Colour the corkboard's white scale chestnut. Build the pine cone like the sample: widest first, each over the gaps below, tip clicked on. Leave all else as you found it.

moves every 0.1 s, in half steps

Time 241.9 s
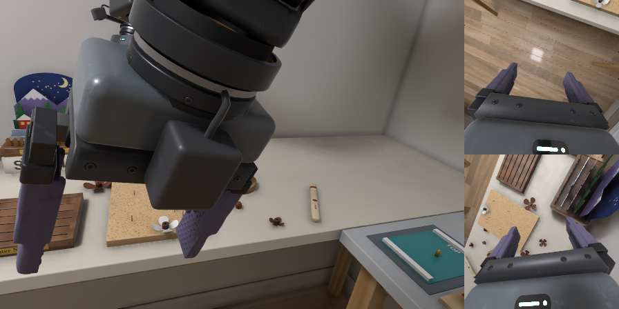C524 R436543419481586453416511553094e520485412 L484537290464593511583526548094e577460256

hold
B500504496
B501515487
B503529475
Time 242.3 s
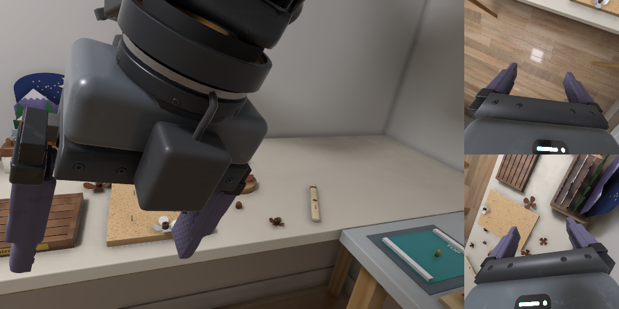C524 R438543420480586454418511556094e521485411 L482537290465593512585526546094e576460253

B506542463
B507552455
B508557450
B508559448
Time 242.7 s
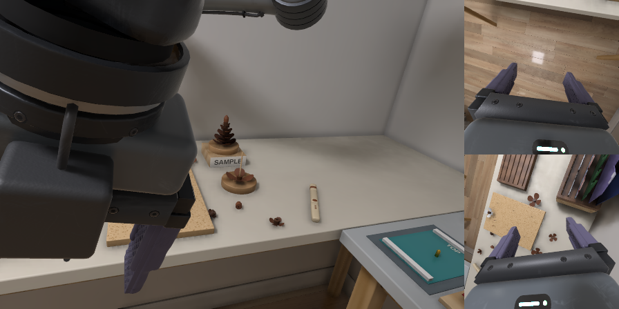C524 R448543418474586457426511566094e528485399 L474537282467593517590526534094e562460235

B508557450
B507551455
B505541463
B503529474
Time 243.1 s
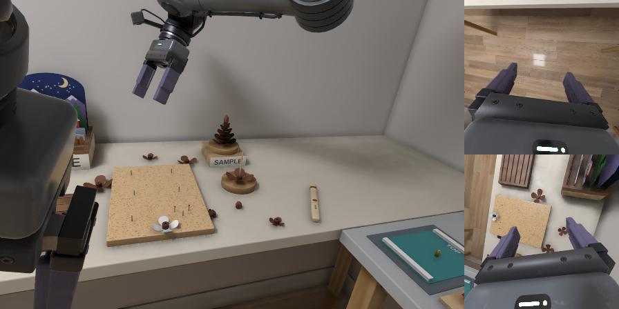C524 R456543414469586460434511575094e534485385 L465537277469593521594526523094e545460218

B502514487
B501504495
B501501493
B502504484
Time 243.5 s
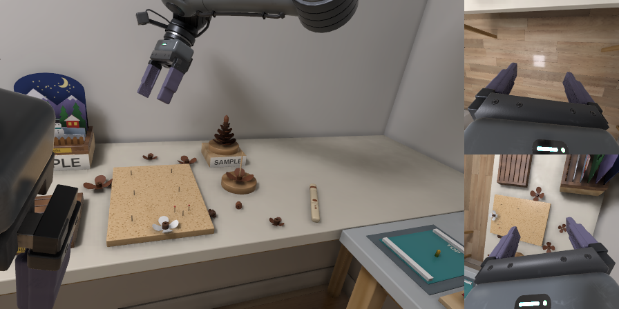C524 R459543416467586462437511577094e535485383 L463537279470593522595526519094e541460216

B504508475
B505512467
B506515460
B507517453
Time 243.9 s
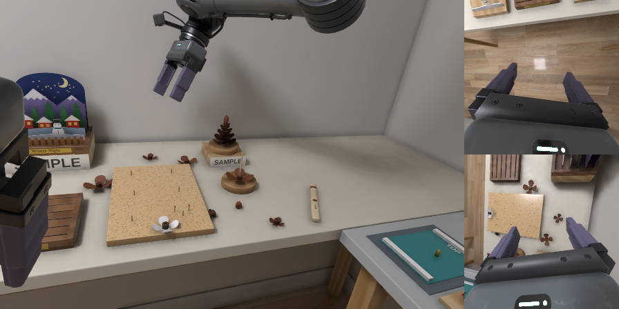C524 R464543424464586465445511583094e538485383 L456537286472593525596526511094e527460217

B508519447
B510521441
B511523435
B511524430
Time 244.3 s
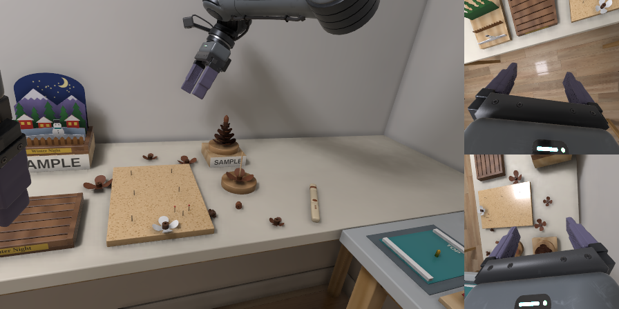C524 R480543438457586473463511592094e543485384 L443537305477593530596526491094e503460222

B512525426
B513526423
B513527421
B513528419
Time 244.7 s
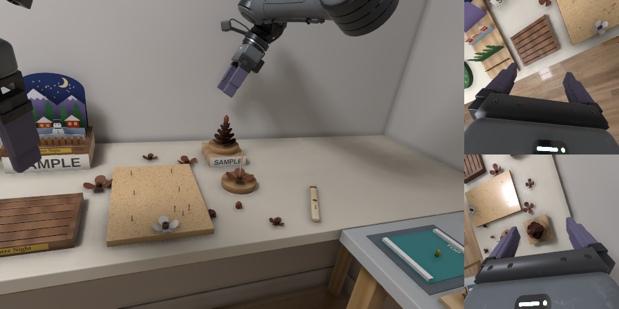C524 R501543451452586483485511598094e549485383 L434537331485593534591526469094e473460235

B514528418
B514528418
B514528419
B513527420
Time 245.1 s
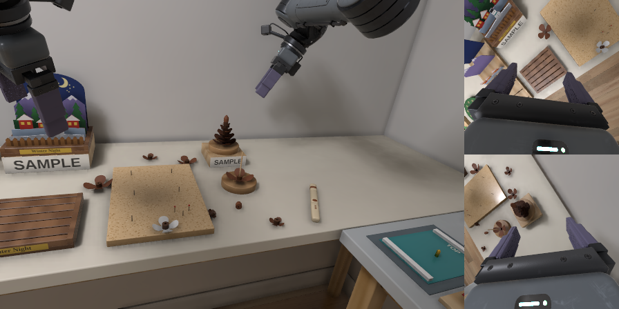C524 R526543458450586496510511599094e556485381 L431537358494593537580526447094e445460257

B513526423
B512525426
B511524430
B510523435
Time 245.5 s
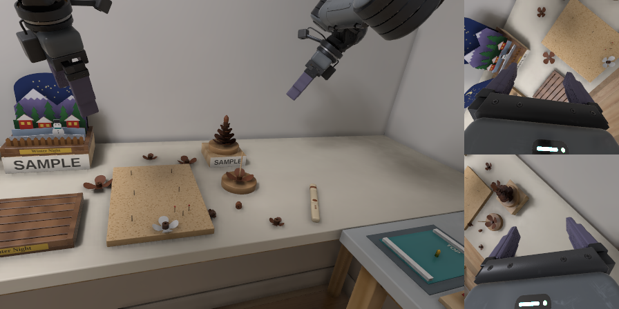C524 R549543460450586507532511594094e561485378 L435537383503593537567526430094e425460282

B510521441
B509519447
B508516453
B506514459
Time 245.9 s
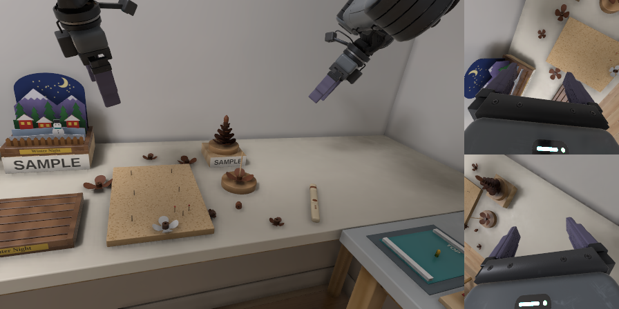C524 R565543458452586515546511588094e564485374 L440537400508593536555526421094e414460302

B505511467
B504509475
B502506483
B501503491
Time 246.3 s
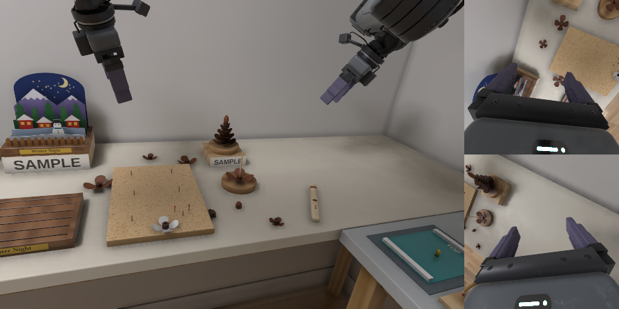C524 R572543456453586518552511584094e566485373 L444537407511593536549526417094e410460313

hold
hold
hold
hold
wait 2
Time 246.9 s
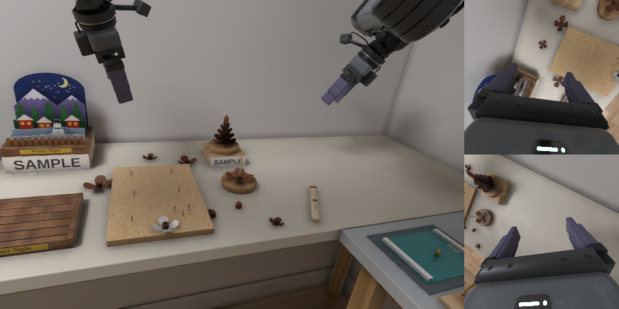C524 R573543456453586518553511584094e566485373 L444537407511593536549526417094e410460314

R504500500502496498500
R512500503505490492500
R522502504509480485500
R532504507516468479500
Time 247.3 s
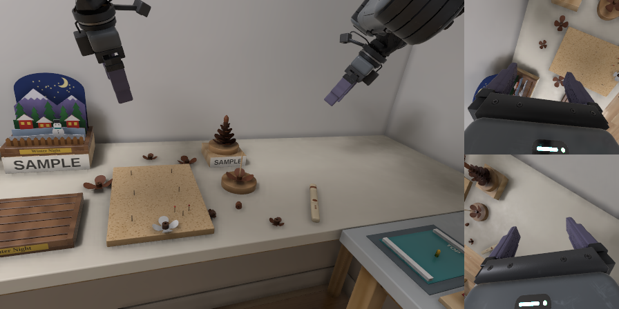C524 R575543456457588518546504589094e568486372 L444537407511593536549526417094e410460314

R542504507520454472500
R547502510523442464500
R549502510523430458500e543520485
R549502510522418454500e549520484
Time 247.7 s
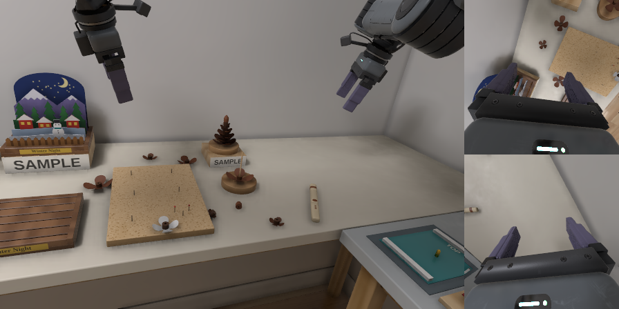C524 R584544458470594518511484598094e576490369 L444537407511593536549526417094e410460314

R545502510520406447500e554524478
R539500509519394443500
R527496512517384441500
R515488519515374437500
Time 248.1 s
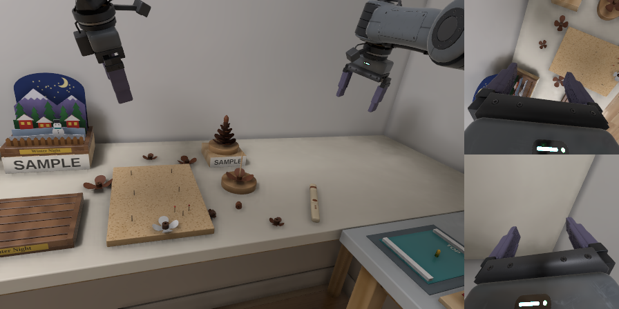C524 R593543461500598522425486564094e589495363 L444537407511593536549526417094e410460314

R496480522511366433500e574510478
R476472522510360431500e576504484
R454468518508356428500e579498486
R434474503504352426500e585492489
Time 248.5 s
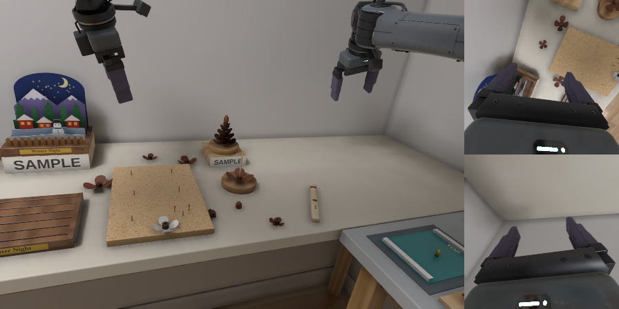C524 R589538466519589541412534466094e607496360 L444537407511593536549526417094e410460314

R415488481500352426500e585486491
R406506452498354426500e581480490
R406528420494358429500e579476488
R416546393489364433500e575474488
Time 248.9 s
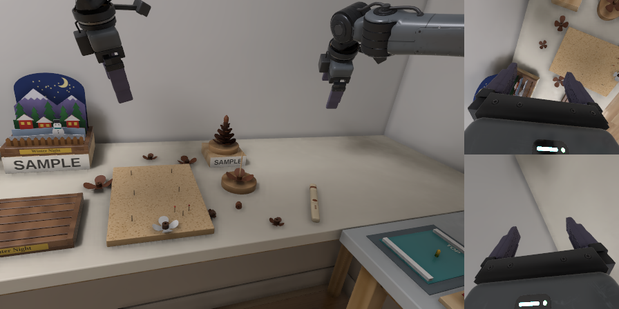C524 R572538458513581557501557418094e626491358 L444537407511593536549526417094e410460314

R434558372487372439500e569472488
R453564358484380445500e563472487
R472566349482390452500e557472487
R488560351483402461500e549472488
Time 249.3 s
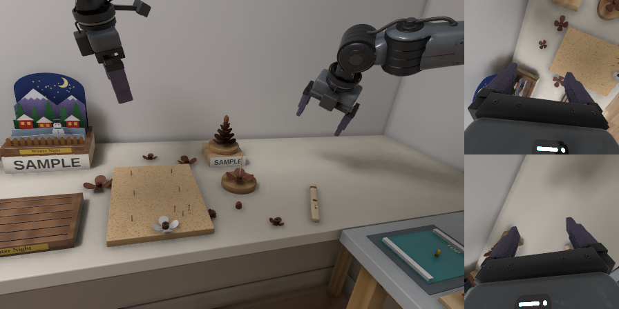C524 R559551429498585553587528460094e640485357 L444537407511593536549526417094e410460314

R501550362482416468500
R510540376484430475500
R514530401485444481500
R514520427489460487500
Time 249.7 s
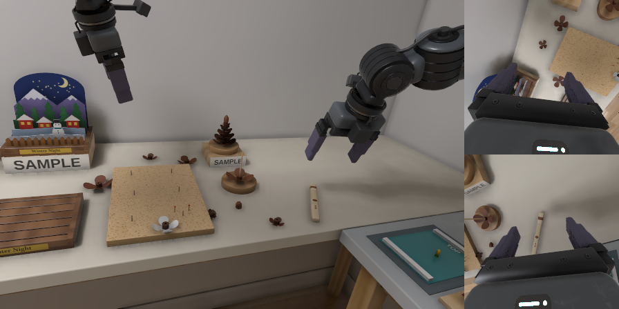C524 R561562397490592537598502521094e648479356 L444537407511593536549526417094e410460314

R510512455493476493500
R504506480496490498500
hold
hold
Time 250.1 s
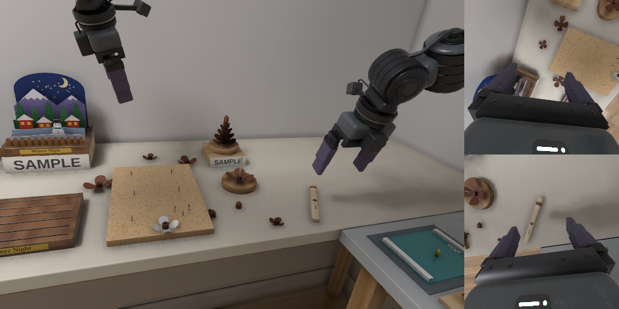C524 R562564390489594532595500532094e650478355 L444537407511593536549526417094e410460314

hold
hold
R500500500
R498500500502502500460 L502502498500500500460
R494504500504508500460 L507506491500496498460
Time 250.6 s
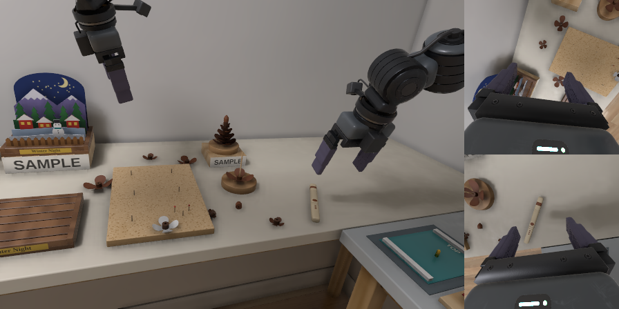C524 R562564391489594532595500532094e650478356 L444537407511593536549526417094e410460314

R490512499506518500460 L514512481498492498460
R482522497512530501500 L523520468498488496500
R478526494518540501500 L529526460498486494500
R477530492520548500460 L536536447497482492460
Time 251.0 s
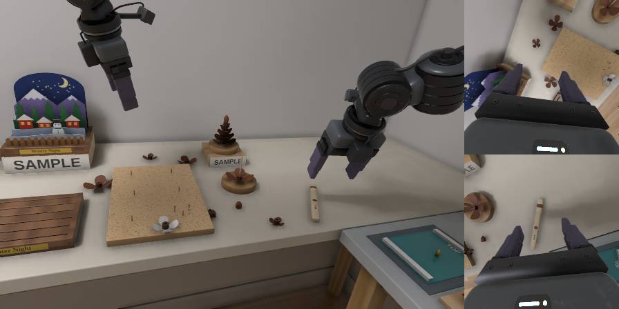C524 R559568390496591542599499510070e642481361 L449541401511593536557524421067e410462309

R474534494522554500462 L547542438497476490460
R478530496518542501500 L552546430497474488469
R488526499510522501500 L554548428497474488500
R500518500504508498500 L556548430497474488500
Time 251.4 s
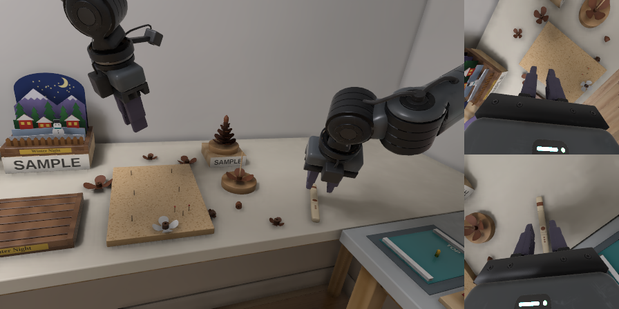C524 R554574389509585552598500482032e624487369 L458550388512593535570517431022e411467300

R502508500 L556548428495472490500
L552548428495472490500
L554548430497474488500
L552548430497474490500
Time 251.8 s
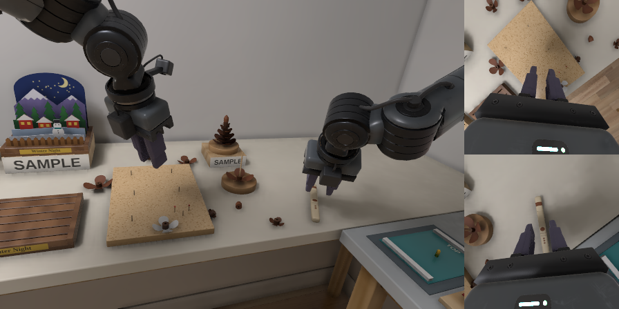C524 R554576389510585552598500481032e623488369 L471562371513593535586507449022e414471290

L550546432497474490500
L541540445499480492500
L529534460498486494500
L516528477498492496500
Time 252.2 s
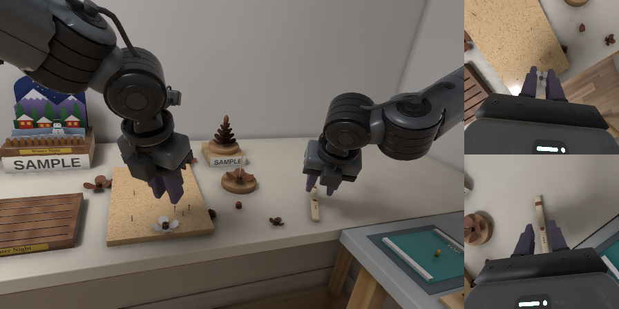C524 R554576389510585552598500481032e623488368 L480570359513593535592501462022e418475283

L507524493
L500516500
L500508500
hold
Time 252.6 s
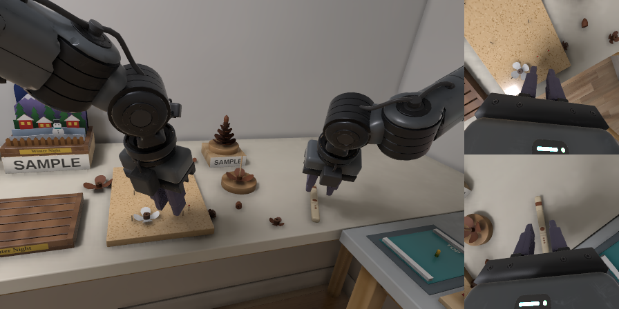C524 R554576389510585552598500481032e623488368 L481574357513593535593500464022e420477283

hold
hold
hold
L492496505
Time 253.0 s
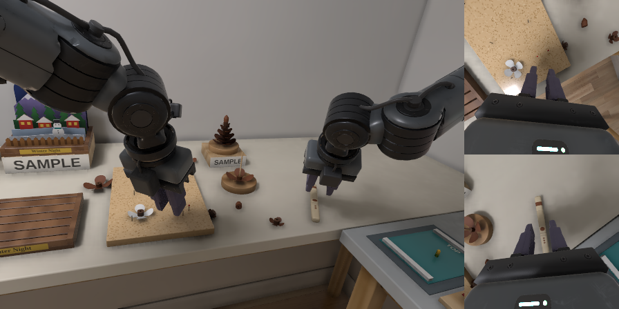C524 R554576389510585552598500481032e623488368 L481574357513593535593500464022e420477283

L479492510500502500500
L462488519500506500500
L450488524500508500500
L452492524500506500500
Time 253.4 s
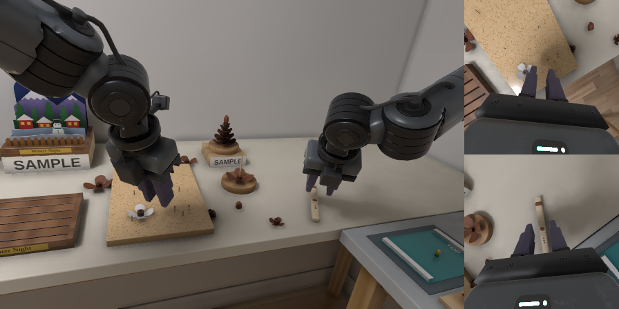C524 R554576389510585552598500481032e623488368 L476572360514593535592500462022e417473284

L462500519500504500500
L479510510500504500500
L494516504
L500512500
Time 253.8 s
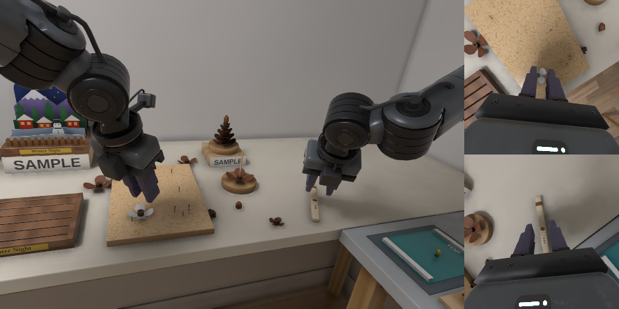C524 R554576389510585552598500481032e623488369 L469573364516593534591500458022e416473286

hold
hold
R500500500
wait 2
L496510502
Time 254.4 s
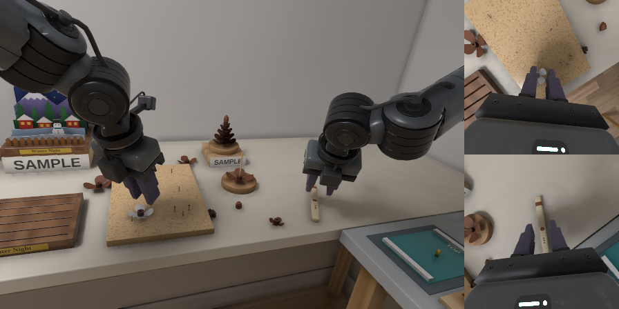C524 R554576389510585552598500481032e623488369 L469574364515593534591500458022e416473286

L494520502498498500500
L496524502
L498524504
L498520502
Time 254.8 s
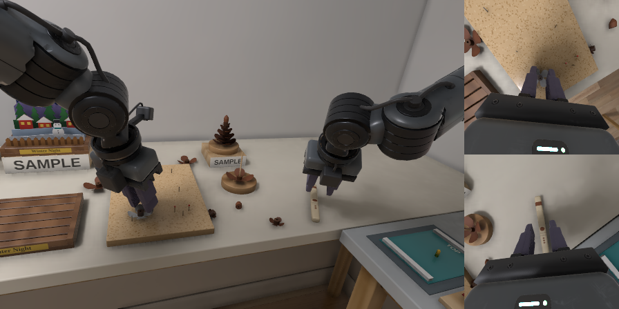C524 R554576389510585552598500481032e623488369 L467580364515593534591500459022e417475287

L498516500
L500510500
L500504500
hold
L500498500500500500488
L500500500
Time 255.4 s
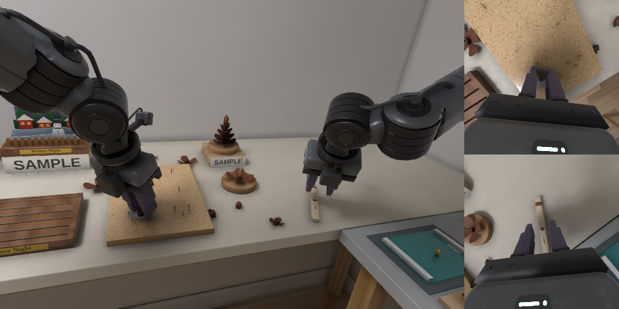C524 R554576389510585552598500481032e623488369 L467581364515593533591500459022e418476288

hold
hold
hold
hold
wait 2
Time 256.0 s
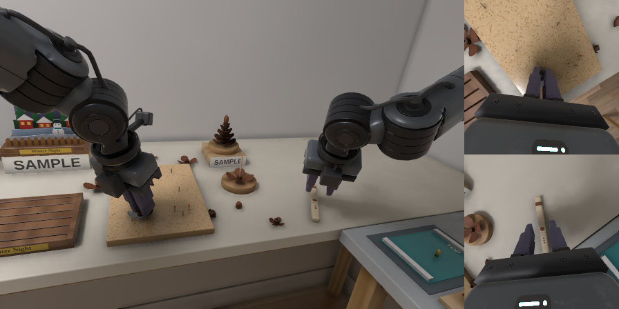C524 R554576389510585552598500481032e623488369 L467581364515593533591500459011e418476288

L500490500
L502480502
L507478513
L516480527
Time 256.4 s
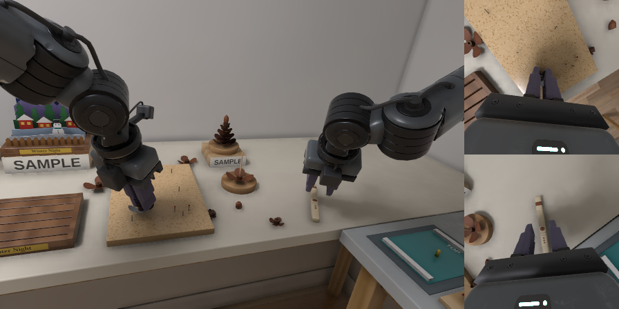C524 R554576389510585552598500481032e623488369 L468578365515593534591500459011e417475288

L530484549500502500500
L541488566500504500500e531530545
L542490574500504500500
L543492570500504500500
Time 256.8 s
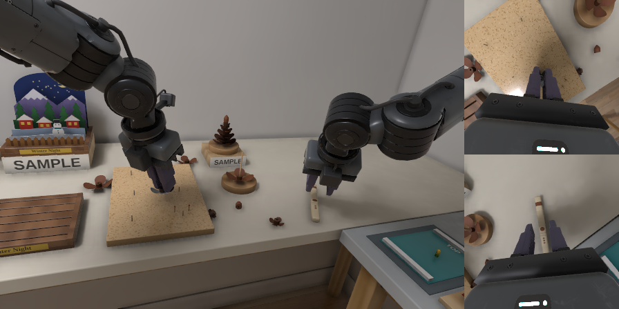C524 R554576389511585552598500481032e623488369 L476575378516593533590500457011e423480297

L534494557
L525500538500502500500
L513508519
L504514506
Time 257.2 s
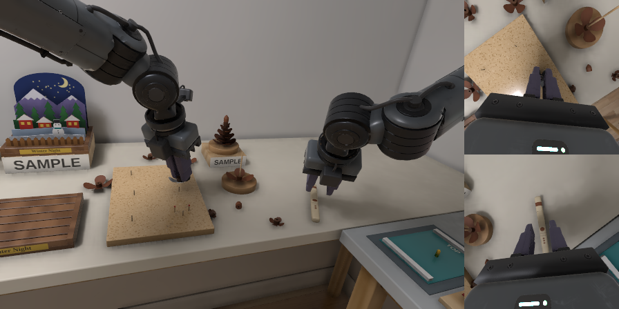C524 R554576389510585552598500481032e623488369 L481575387517593533590500456011e428483305

L500510500
hold
hold
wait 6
L500502498
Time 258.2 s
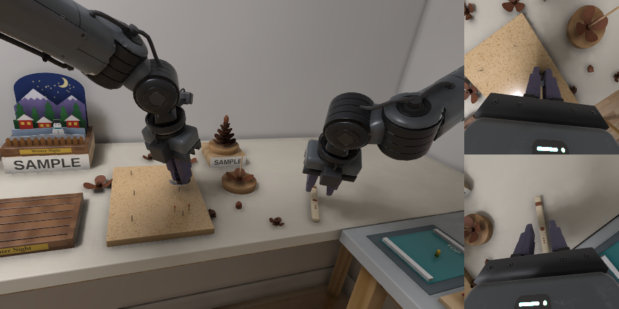C524 R554576389510585552598500481032e623488369 L481577387517593533590500456011e429483305

L498504498
L498506498
hold
L502506500
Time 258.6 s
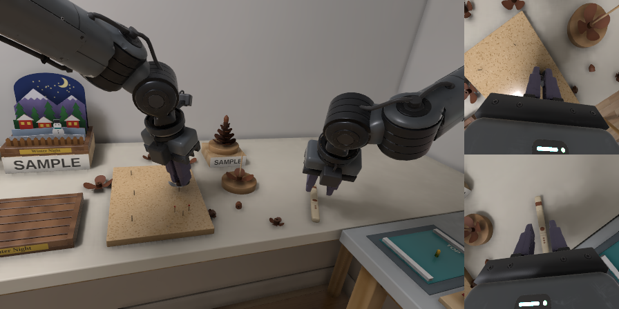C524 R554576389510585552598500481032e623488369 L481577387517593533590500456011e429484305

L500508500
L500508500
hold
L500502500
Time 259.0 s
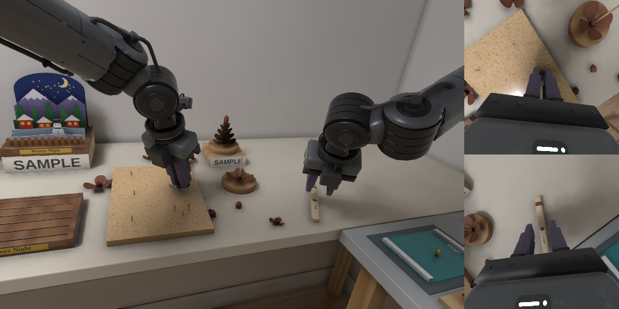C524 R554576389510585552598500481032e623488369 L481579387517593533590500456011e429484305

hold
hold
hold
R500510500500502500497 L500504500
R498522502500502500497 L500508500
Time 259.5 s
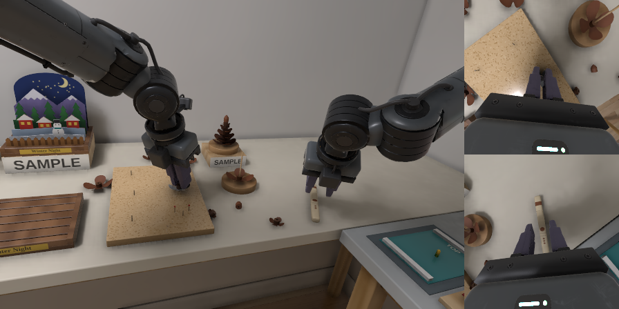C524 R554577389511585552598500480032e623488368 L481579387517593533590500456011e430484305

R498530500 L500510500
R500532500 L500510500500500500507
R500528500
R500522500
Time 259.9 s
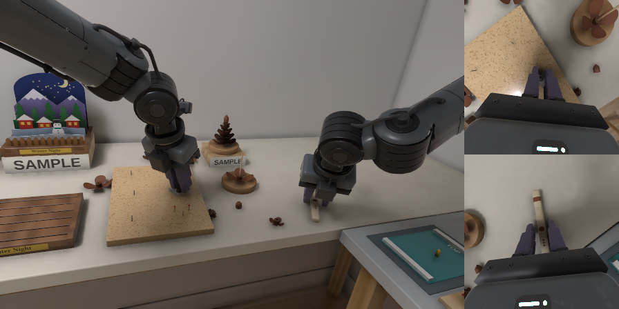C524 R554584389511585552598500480029e621491364 L481581387517593533590500456019e430484305

R500512500
hold
hold
R500500500498500500471
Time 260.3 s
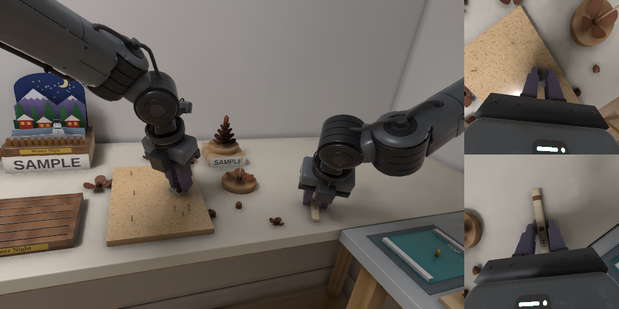C524 R554585389511585552598500480029e621491363 L481581387517593533590500456018e430484305

hold
hold
hold
hold
hold
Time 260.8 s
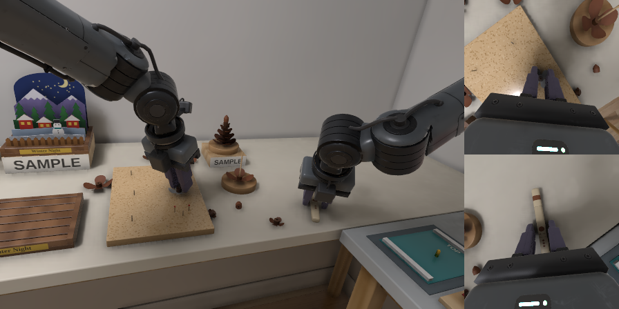C524 R554585389511585552598500480025e621491363 L481581387517593533590500456018e430484305

hold
hold
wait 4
L500498500
L500490500
